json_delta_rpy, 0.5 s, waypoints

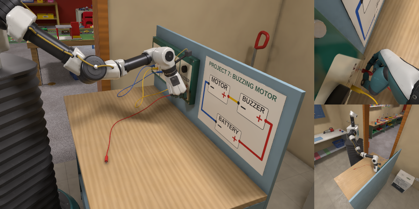R 542 -599 965, 67 15 -73, -44 -71 -55, 1, tips 18 34 106, 19 56 107, 7 45 64, -10 43 56, -22 42 51. Base. Camera -477 -1066 1464, 77 45 -45, 53 -85 5

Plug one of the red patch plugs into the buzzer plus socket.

{"arm": {"position": {"x": 6.9, "y": -4.2, "z": 1.0}, "rotation": {"roll": -0.4, "pitch": -0.1, "yaw": -4.2}, "grip": 0.00, "thumb": {"thumb_x": 3.0, "thumb_y": 23.0, "thumb_z": -14.0}, "index": {"index_x": 4.9, "index_y": -21.1, "index_z": -16.2}, "middle": {"middle_x": 0.0, "middle_y": 0.0, "middle_z": -1.0}, "ring": {"ring_x": -0.2, "ring_y": 0.3, "ring_z": -0.2}, "little": {"little_x": 0.6, "little_y": -0.7, "little_z": 0.2}}, "base": {"forward": 0.0, "left": 0.2, "turn_left": 0.0}}
